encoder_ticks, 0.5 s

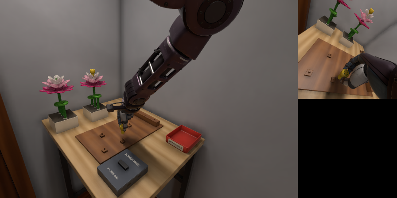R joints 51 72 -111 106 -14 -18 87, 348 -278 84, 0 0 -100, 90 45 0, 16, tips 12 24 104, 20 54 105, 5 51 105, -8 34 50, -18 34 45. Torso joints 824. Base. Camera -127 -368 402, 92 0 -38, 3 -100 7
2625,2867,789,3253,1885,1840,3040,16,12,24,104,20,54,105,5,51,105,-8,34,50,-18,34,45,824,0,0,2048

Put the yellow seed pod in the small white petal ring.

2649,2866,771,3270,1913,1826,3019,1,13,36,101,19,48,104,5,47,103,-8,35,48,-18,35,43,824,0,0,2048
